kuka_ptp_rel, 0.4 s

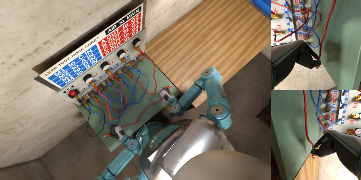R joints 50 48 -112 131 -20 -105 64, 321 -268 911, 28 -65 -71, 94 33 6, 0, tips 14 38 125, 16 56 126, 6 44 65. L joints 26 44 -84 128 -31 -98 43, 336 232 912, 32 64 -70, -92 39 -7, 0, tips 13 -35 125, 16 -52 126, 6 -44 68. Torso joints 412. Base. Camera 236 106 2104, 19 -16 -97, -64 -77 0

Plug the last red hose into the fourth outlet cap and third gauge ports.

R: PTP_REL {A1 6.02, A2 9.87, A3 -8.25, A4 4.16, A5 -9.95, A6 16.15, A7 -2.66}
R: SET_thumb({thumb_x 0.0, thumb_y -3.0, thumb_z 0.3})
R: SET_index({index_x 0.1, index_y 3.3, index_z 1.1})
R: SET_middle({middle_x 0.0, middle_y 0.0, middle_z 2.2})
L: PTP_REL {A1 4.50, A2 4.78, A3 -4.33, A4 4.51, A5 1.56, A6 11.14, A7 -5.80}
